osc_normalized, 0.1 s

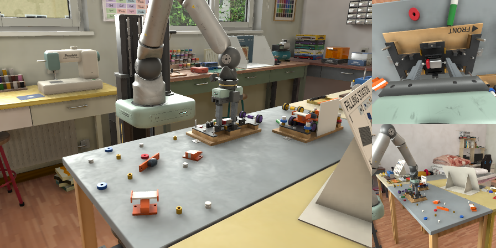R 440 99 53, 0 0 -100, -1 100 0, 60. Camera 1189 -623 373, -77 56 -31, 58 81 0

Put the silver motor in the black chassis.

[0.001, 0.000, -0.014, 0.000, 0.000, 0.000, 0.09]
